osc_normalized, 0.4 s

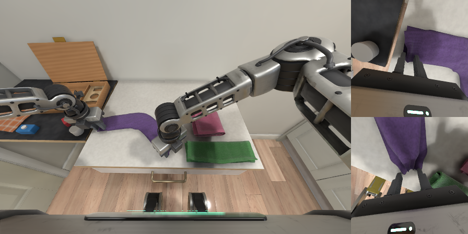R 295 19 130, 0 0 -100, 66 -75 0, 40. L 404 342 129, 14 0 -99, 13 -99 2, 22. Base. Head 0 52. Camera 115 0 572, 62 0 -79, 0 -100 0

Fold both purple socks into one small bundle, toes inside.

[0.008, -0.005, 0.049, 0.000, 0.000, 0.000, 0.27, -0.002, -0.009, 0.067, 0.001, 0.000, -0.008, 0.61, 0.000, 0.000, 0.000, 0.000, 0.000]
